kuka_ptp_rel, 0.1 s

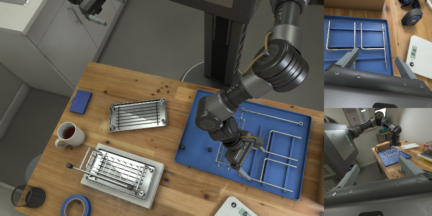R joints 2 56 29 127 -65 52 -111, 343 -292 307, 4 100 -7, 100 -4 -3, 110. L joints 104 16 -141 85 -79 -2 62, 577 402 86, 6 64 -77, 100 -6 2, 102. Torso joints 808. Camera 844 344 1028, -29 -32 -90, -50 86 -15

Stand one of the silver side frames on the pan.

R: PTP_REL {A1 -0.14, A2 0.02, A3 0.14, A4 -0.07, A5 -0.05, A6 0.12, A7 -0.12}
L: PTP_REL {A1 -1.01, A2 0.66, A3 -0.35, A4 -2.68, A5 -0.32, A6 1.51, A7 -0.71}
